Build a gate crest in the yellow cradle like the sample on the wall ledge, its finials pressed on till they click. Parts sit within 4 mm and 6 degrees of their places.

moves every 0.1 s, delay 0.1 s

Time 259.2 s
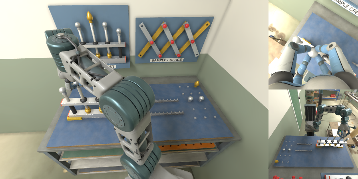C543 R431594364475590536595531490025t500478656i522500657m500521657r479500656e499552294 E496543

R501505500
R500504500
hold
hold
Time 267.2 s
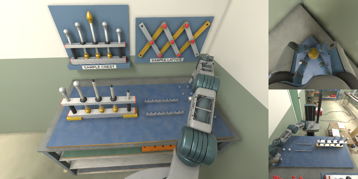C543 R629657436522594526512524404031t500476657i526500657m500525657r476500658e584590354 E496543

R497479499t500512495
R494474498500499500500
R485468496499497500500
R476465493498494500500
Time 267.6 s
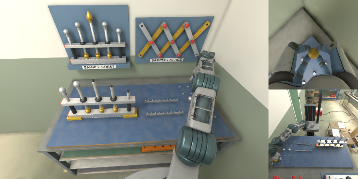C543 R628649435522594527513524404030t500476657i526500657m500525657r476500658e583588353 E496543

R466464491497492500500
R461464488496491501500
R458466487496489501500
R457468486496488501500
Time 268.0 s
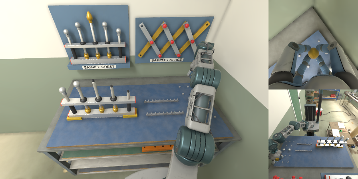C543 R615634432519595525523521405030t500476657i526500657m500525657r476500658e575577349 E496543

R455470485495487501500
R454471485495486501500
R454473484496485501500
R454474482496485501500
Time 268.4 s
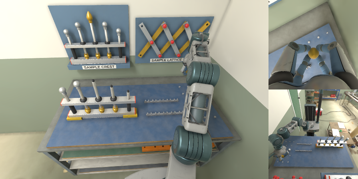C543 R594620425513597523543515411030t500476657i526500657m500525657r476500658e564566341 E496543

R454475482496484502500
R452477483496483502500
R453478481496483502500
R453478481497482502500
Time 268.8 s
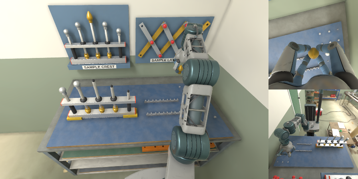C543 R576611418507598521560513421030t500476657i526500657m500525657r476500658e559561336 E496543

R452479481497481502500
R454479480498482502500
R452479480498482503500
R452479480499481503500
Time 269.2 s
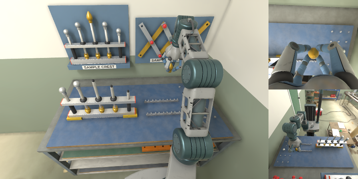C543 R556602410500598518578512439030t500476657i526500657m500525657r476500658e556558329 E496543

R453481480499481503500
R452483480500481503500
R452484479500481503500
R453484479500481503500
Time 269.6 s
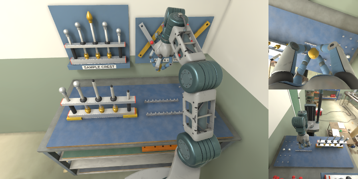C543 R536594401491598516592514463030t500476657i526500657m500525657r476500658e553558326 E496543

R453484478501481503500
R451485478501481503500
R452485477502482503500
R452486478502483503500
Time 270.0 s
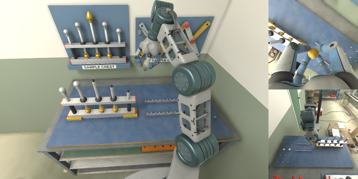C543 R513587391482597514598519493030t500476657i526500657m500525657r476500658e545557324 E496543

R452487477502483502500e482502498
R451488477503483502500
R451489477503484503500
R451489477503485503500t500511495m501482491
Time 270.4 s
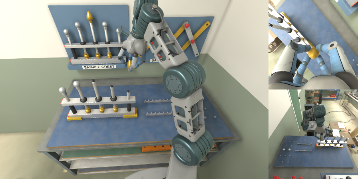C543 R495582382477596513597521515030t500476657i526500657m500525657r476500658e539557323 E496543

R451490477503486503500
R451491477503488502500
R454494478502489502500
R458496480502491502500
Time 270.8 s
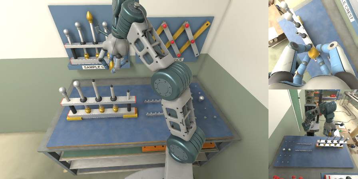C543 R474578373471595512591523535030t500476657i526500657m500525657r476500658e529557321 E496543

R466500484502493502500
R474503488501495501500
R485507492500497501500
R493509497
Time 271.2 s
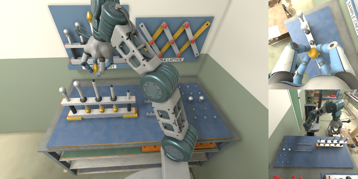C543 R459578366468594511586524546030t500476657i526500657m500525657r476500658e521558320 E496543

hold
hold
R499500500
Re501503501
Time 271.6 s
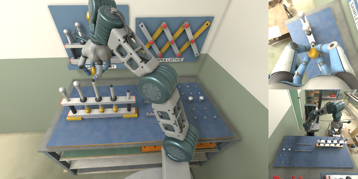C543 R457580365467594510585525546030t500476657i526500657m500525657r476500658e521559319 E496543

R500500499501500500500
R501500500
hold
hold
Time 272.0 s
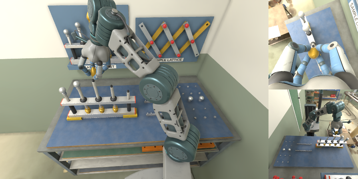C543 R457580365467594511585524547030t500476657i526500657m500525657r476500658e521559319 E496543

hold
R496501501
R491503502
R489504503
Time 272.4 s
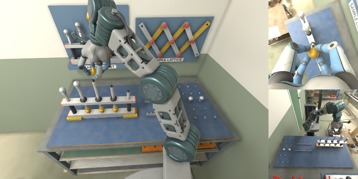C543 R456580365467594511585524547030t500476657i526500657m500525657r476500658e521559320 E496543

R491504503
R495504501
R498505500
R500506500t500511496m501482491
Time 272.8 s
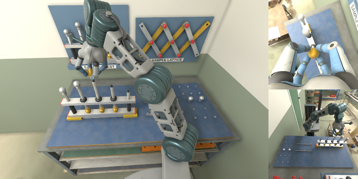C543 R452583366467594511585524547030t500476657i526500657m500525657r476500658e518561320 E496543

R501507500m501482491
R500507500m501482491
R500506500m501482491
R500504500m501482491
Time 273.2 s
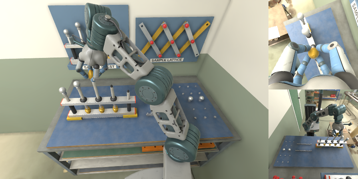C543 R452585366467594511585524547030t500476657i526500657m500525657r476500658e518562320 E496543

Rm501483491
Rm501483491
Rm501483491
Rt500514494i477499489m501478489r524499487
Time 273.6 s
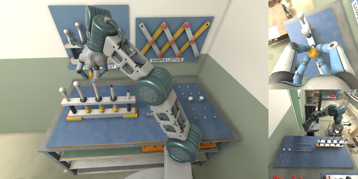C543 R452586366467594511585524547030t500476657i526500657m500525656r476500658e518562320 E496543

R501503500t500523488i465499479m501466480r536499477
R501506500t500527484i459499472m501461473r542499470
R500509500i459499472m501460473
R499512500m501460473
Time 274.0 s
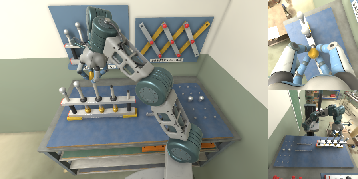C543 R453587366467594511585524547029t500477657i525500657m500524656r477500657e518562320 E496543

R498514501t500528484i459500472m500461474
R498516502r541500471
R497517502
R497516502
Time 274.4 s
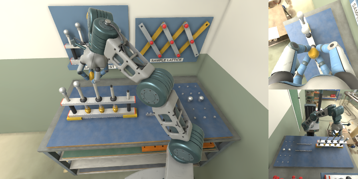C543 R453587366466593512585525547029t500477657i525500657m500524656r478500657e519563320 E496543

R497509503
R497502503
R497500502
hold
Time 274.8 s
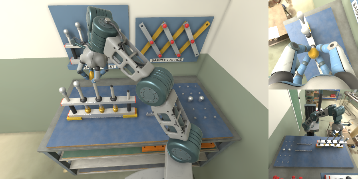C543 R453587366467594511585524547029t500477657i525500657m500524656r477500657e519562320 E496543

hold
hold
R499501501t500521489i467500481m500469482r533500480
Rt500507497i488500495m500489495r512500495
R501495500t500499500i501500500m500501500r499500500
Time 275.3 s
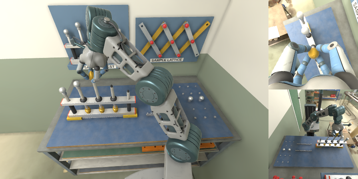C543 R453587366467594511585524547029t500477657i525500657m500525656r477500657e518562320 E496543

R502487499t500497500i503500500m500503500r497500500
R503478499t500495500i505500500m500505500r495500500
R505474498t500492500i507500499m500508500r492500499
R508477500500501500500i505500500m500506501r493500500
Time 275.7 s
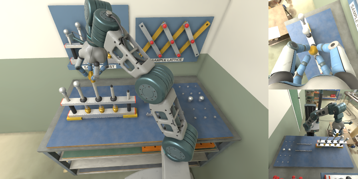C543 R454580365467594511585524547037t500473657i529500657m500529656r473500657e518560320 E496543

R513481502500503500500m500503501
R523487506501506500500
R533492509502508500500
R543499511503510500500e541491489
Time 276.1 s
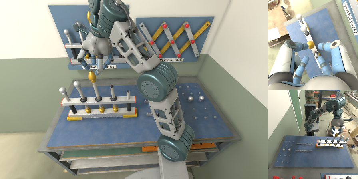C543 R463573368468594515588523540048t500467657i533500657m500533657r467500657e524556319 E496543

R549505512503512500500e548491484
R553510512503514500500e550490479
R552513511503515500500e548491476
R551516510503516500500
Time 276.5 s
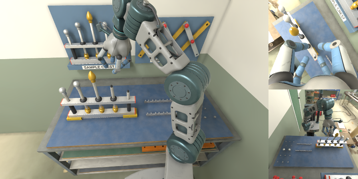C543 R484577373472593525595522523047t500467657i533500657m500533657r467500657e544552311 E496543

R551518510503517501500
R550520509502517501500
R551522509501517501500
R551523509501517501500
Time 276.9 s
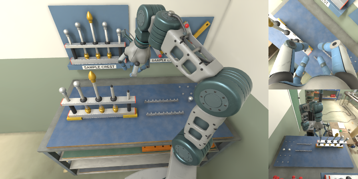C543 R503584377477592533597523503047t500467657i533500657m500533657r467500657e555551302 E496543

R550523508501517502500
R549523507500516502500
R549524507499515502500
R549524507498515501500
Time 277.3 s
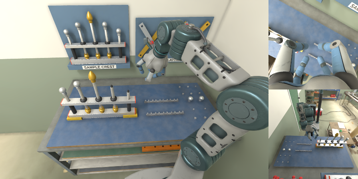C543 R524594380484591539595526480047t500467657i533500657m500533657r467500657e566550294 E496543

R549525506498514501500
R548525506498513501500
R549525505498511501500
R548526506497510501500
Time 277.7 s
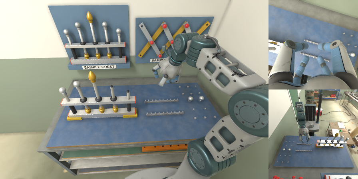C543 R545604383490592538588527460047t500467657i533500657m500533657r467500657e571550289 E496543

R548527505497510501500
R548527505497509500500
R547527505497507500500
R547528505498505500500
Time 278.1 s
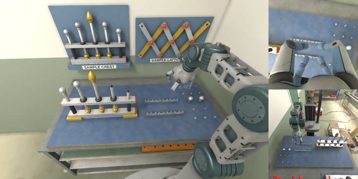C543 R566616385494593535582525448047t500467657i533500657m500533657r467500657e574551290 E496543

R547529505499503500500
R547529505
R546529506
R544530506e519508515
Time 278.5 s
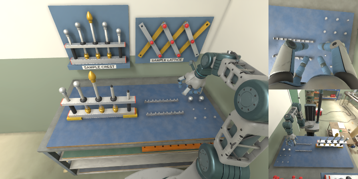C543 R586628387495594534579524444047t500467657i533500657m500533657r467500657e579552295 E496543

R541530506e519509516
R533528507e516509516
R523526508e512508515
R513521506500501499500e508506512
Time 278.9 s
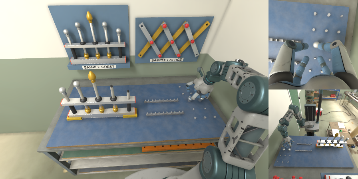C543 R601641390494594534579525444047t500467657i533500657m500533657r467500657e586555302 E496543

R506515504
R501508502
hold
hold
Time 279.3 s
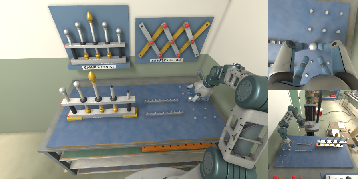C543 R604647391495594534579524444047t500467657i533500657m500533657r467500657e589557306 E496543

hold
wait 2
R499499501
hold
hold
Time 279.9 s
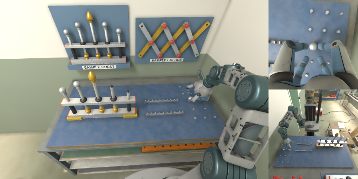C543 R604646392496594534579524444047t500467657i533500657m500533657r467500657e588557306 E496543

hold
R500506501t500501500i497500499m500497499r503500499
R499512504t500505498i492500497m500492497r508500497
R499519506t500501500i497500499m500497499r503500499
